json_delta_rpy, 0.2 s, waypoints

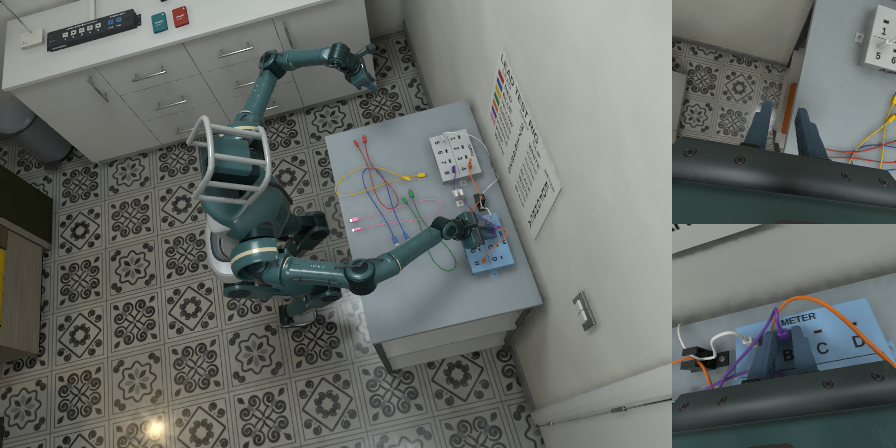R 767 -237 53, 76 0 -65, -1 -100 -1, 20. L 524 354 177, 44 0 -90, 0 -100 0, 29. Base. Camera 402 -819 1699, -6 41 -91, 97 -20 -16

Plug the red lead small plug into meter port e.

{"right": {"position": {"x": -1.6, "y": 0.1, "z": 0.3}}, "left": {"position": {"x": 0.2, "y": -0.1, "z": 0.1}}, "base": {"forward": 0.0, "left": -0.1, "turn_left": 0.0}}
